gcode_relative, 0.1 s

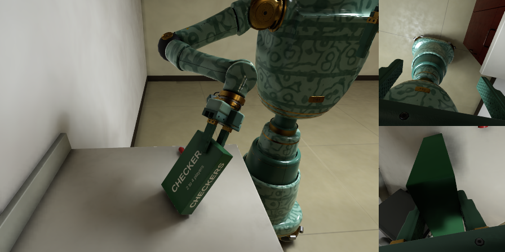R 404 -444 151, 48 -41 -77, -36 71 -60, 44. L 347 -32 385, 0 0 -100, 0 -100 0, 110. Camera 825 -542 500, -83 9 -54, 8 100 3

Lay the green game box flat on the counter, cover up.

T1 G91 G1 X1.0 Y0.8 Z-2.0 A0.0 B0.0 C0.0 S34.2
